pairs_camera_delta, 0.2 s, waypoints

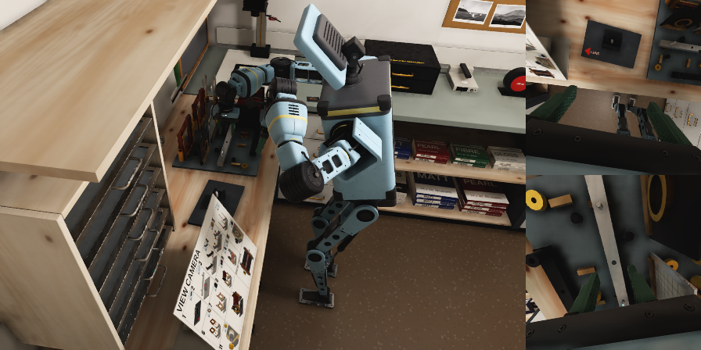R -165 -198 1788, -4 73 68, -99 -12 6, 45. L 2 -123 1345, -28 66 69, 22 -66 72, 110. Base. Camera 1175, 3 -73 -68

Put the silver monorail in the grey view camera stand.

R: position x=+0 y=+3 z=+0 rotation rx=+0.2 ry=-0.1 rz=-0.3 | L: position x=+0 y=+0 z=+0 | base forward=+0 left=+0 turn_left=+0.0
